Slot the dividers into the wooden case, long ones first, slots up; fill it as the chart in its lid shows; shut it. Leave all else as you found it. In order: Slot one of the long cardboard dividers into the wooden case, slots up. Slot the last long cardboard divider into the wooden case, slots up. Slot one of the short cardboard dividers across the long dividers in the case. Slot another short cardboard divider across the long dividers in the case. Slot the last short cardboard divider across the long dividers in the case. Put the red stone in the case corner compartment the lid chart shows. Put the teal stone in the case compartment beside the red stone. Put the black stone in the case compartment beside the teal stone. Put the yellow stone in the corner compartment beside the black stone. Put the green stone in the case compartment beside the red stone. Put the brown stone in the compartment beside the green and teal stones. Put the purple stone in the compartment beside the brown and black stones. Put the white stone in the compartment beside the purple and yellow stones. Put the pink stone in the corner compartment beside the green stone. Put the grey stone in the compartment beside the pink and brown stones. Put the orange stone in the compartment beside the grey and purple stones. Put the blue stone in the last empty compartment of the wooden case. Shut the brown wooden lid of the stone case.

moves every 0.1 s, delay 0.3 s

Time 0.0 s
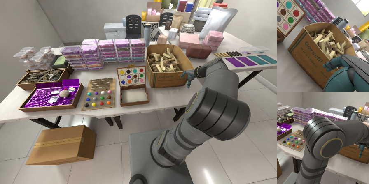C552 R577612361500600500487500599081t513490603i518589604m503590605e539548273

hold
B501503500
B504512500
B508524501
B512537502
B515548502
R498500501 B517556502
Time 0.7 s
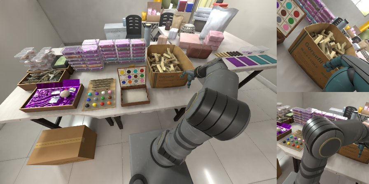C552 R577612361500600500486500599081t513490603i518589604m503590605e538549274

B519562502
B521565503
B521566503
B520564503
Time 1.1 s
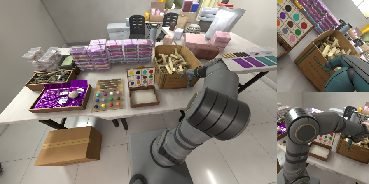C551 R573608360500600500487500599081t513490603i518589604m503590605e537544273

B519559502
B517552502
B514543501
B510532501
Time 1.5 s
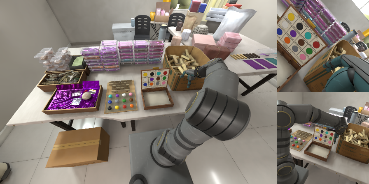C551 R573611357500600500486500599081t513490603i518589604m503590605e538548269

B506520501
hold
hold
hold
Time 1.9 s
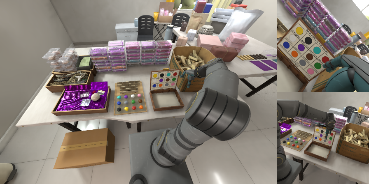C551 R575609360500600500486500599081t513490603i518589604m503590605e538546272

hold
hold
hold
hold
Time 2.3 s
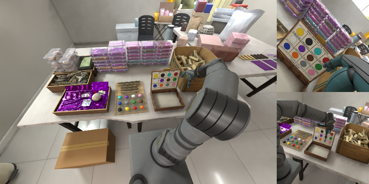C551 R575610360500600500487500599081t513490603i518589604m503590605e537546273

hold
hold
Ri501500500m501500500
Ri502500500
Rm502500500
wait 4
R500500501
R495500504499500500500
R486499510497499500500
R472498520494498499500
R455496529492497498500
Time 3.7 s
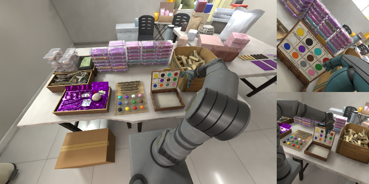C552 R576611358500600500487500599081t513490603i520589604m506590605e538548271

R438493538491497497500
R421490544492497495500
R406485547494498494500
R392480547498500493500
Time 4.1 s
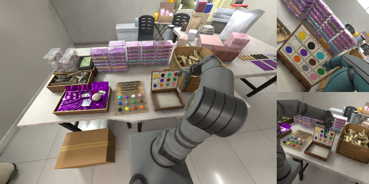C552 R571611361500600496486504599081t513490603i520589604m506590605e538548273

R381475543504502495500
R375471536509503497500
R374467527513504501500e481507521
R380465518515504504500e482507518
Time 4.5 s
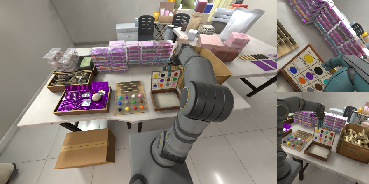C552 R544607376507599487483514598081t513490603i520589604m506590605e536549280

R391465509516504508500e483506515
R409468503515504509500e484505510
R430474499512503509500e487504507
R455483498508502507500
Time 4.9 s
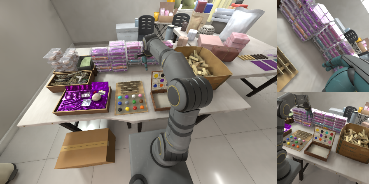C552 R506597386509600497486504599081t513490603i520589604m506590605e531551287

R476490499
hold
hold
hold
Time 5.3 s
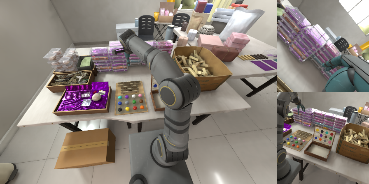C552 R480589387501599510490490599081t513490603i520589604m506590605e526553290

R501500500
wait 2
R501504500e500504500
R501509500e500510500
R501517500e500518500
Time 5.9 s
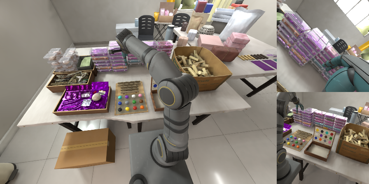C552 R478588387499599512491488599081t513490603i520589604m506590605e526553290

R501525501e500524500
R501532501e500527500
R501534501e500528500
R501532500e500528500
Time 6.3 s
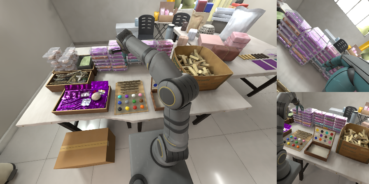C551 R478586389499599512491488599081t513490603i520589604m506590605e526551292

R501530500e500528500
R501528500e500529500
R501529500e500529500
R500528500e500530500
